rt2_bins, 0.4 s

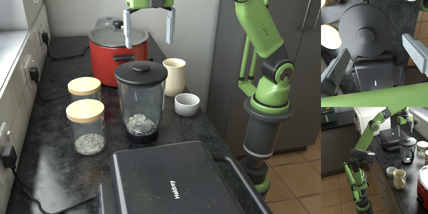R 446 48 300, 0 0 -100, -99 -17 0, 104. Camera 599 782 547, -21 -83 -52, -97 23 2

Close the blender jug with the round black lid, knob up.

0 123 127 133 128 128 128 0
